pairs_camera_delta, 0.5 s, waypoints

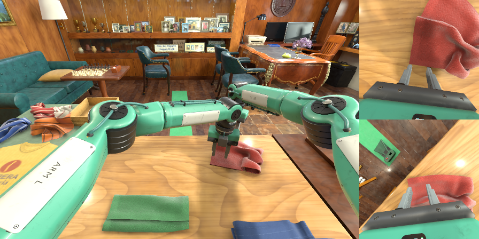R 257 53 821, 1 85 53, 82 30 -49, 38. L 166 141 678, 0 84 54, 96 14 -23, 39. Base. Head 0 32. Camera 1326, 0 -85 -53

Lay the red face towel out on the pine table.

R: position x=+0 y=+39 z=+26 rotation rx=+0.3 ry=+0.6 rz=+0.0 | L: position x=+4 y=+37 z=+25 rotation rx=-0.1 ry=+0.4 rz=+0.3
